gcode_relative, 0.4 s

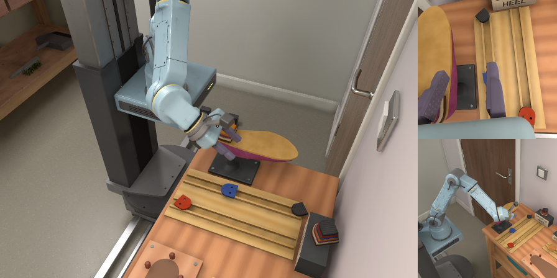R 457 -393 1011, 76 8 -64, 9 -100 -1, 51. Base. Camera 630 -936 1635, -27 65 -71, 92 39 1

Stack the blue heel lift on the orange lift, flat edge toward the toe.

G91 G1 X2.2 Y-3.2 Z-92.6 A0.1 B0.5 C0.3 S51.4
